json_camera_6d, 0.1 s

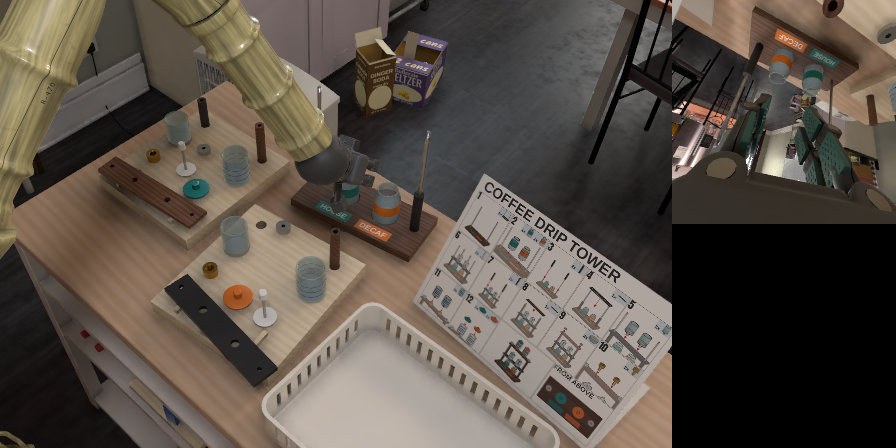R 41 -105 1388, 27 0 96, -91 -31 26, 43. Base. Camera 2089, 2 -67 -75
{"arm": {"position": [0.041, -0.105, 1.388], "rotation": [-0.301, 0.949, 0.091, -0.913, -0.314, 0.259], "gripper": 0.043}, "base": [0.000, 0.000, 0.000]}

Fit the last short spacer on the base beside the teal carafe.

{"arm": {"position": [-0.003, -0.144, 1.410], "rotation": [-0.171, 0.984, 0.058, -0.975, -0.177, 0.131], "gripper": 0.043}, "base": [0.000, 0.000, 0.000]}
